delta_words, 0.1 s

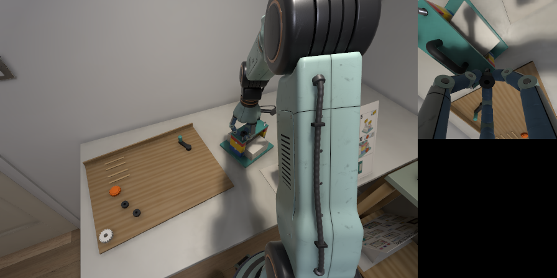R 133 568 542, 1 100 2, -57 2 -82, 20, tips 0 -18 146, 16 8 146, -16 9 146. Base. Head -39 48. Camera 721, 0 74 67, 100 0 0

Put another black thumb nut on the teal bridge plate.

R down 5 near 1 tipaway 0 close 15t500509496i491493495m509493495 B500500500 E501500
